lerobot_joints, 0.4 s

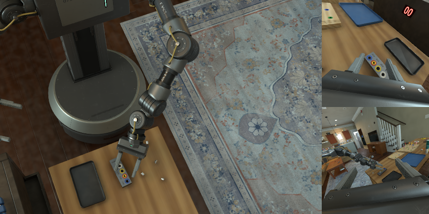R joints 7 65 22 112 -49 30 -105, 499 -387 320, 57 82 -7, 82 -57 -5, 110. L joints 86 5 -121 70 -7 -16 -70, 716 -79 52, 61 -58 -55, -69 -73 1, 61. Torso joints 646. Camera 1258 -211 1720, -40 20 -90, 39 92 3
{"right_j1.pos": 6.7, "right_j2.pos": 64.5, "right_j3.pos": 22.5, "right_j4.pos": 112.3, "right_j5.pos": -49.0, "right_j6.pos": 30.2, "right_j7.pos": -104.7, "right_grip.pos": 100, "left_j1.pos": 85.8, "left_j2.pos": 4.8, "left_j3.pos": -120.6, "left_j4.pos": 69.9, "left_j5.pos": -6.6, "left_j6.pos": -16.5, "left_j7.pos": -70.5, "left_grip.pos": 56, "t1.pos": 645.9}

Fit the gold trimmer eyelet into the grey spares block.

{"right_j1.pos": 6.7, "right_j2.pos": 64.5, "right_j3.pos": 22.6, "right_j4.pos": 112.3, "right_j5.pos": -49.0, "right_j6.pos": 30.2, "right_j7.pos": -104.7, "right_grip.pos": 100, "left_j1.pos": 97.1, "left_j2.pos": 2.6, "left_j3.pos": -117.3, "left_j4.pos": 71.6, "left_j5.pos": -31.5, "left_j6.pos": -4.6, "left_j7.pos": -59.5, "left_grip.pos": 100, "t1.pos": 645.9}
